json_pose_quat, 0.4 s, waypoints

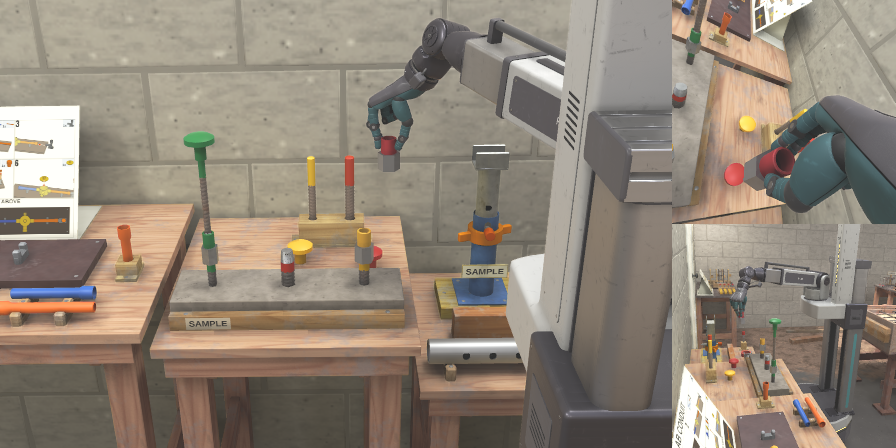R 606 355 1058, 0 -2 -100, 53 85 -2, 22, tips 15 26 122, 25 63 123, 7 63 123, -8 29 64, -17 31 57. Base. Camera -830 449 1566, 90 1 -43, 0 -100 -2
{"arm": {"position": [0.606, 0.355, 1.058], "rotation": [0.000, -0.274, -0.962, 0.008], "gripper": 0.022, "thumb": [0.015, 0.026, 0.122], "index": [0.025, 0.063, 0.123], "middle": [0.007, 0.063, 0.123], "ring": [-0.008, 0.029, 0.064], "little": [-0.017, 0.031, 0.057]}, "base": [0.000, 0.000, 0.000]}

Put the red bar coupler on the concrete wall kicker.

{"arm": {"position": [0.546, 0.469, 1.014], "rotation": [0.005, -0.038, -0.999, 0.004], "gripper": 0.007, "thumb": [0.018, 0.046, 0.116], "index": [0.023, 0.053, 0.120], "middle": [0.006, 0.053, 0.119], "ring": [-0.009, 0.029, 0.062], "little": [-0.016, 0.031, 0.058]}}
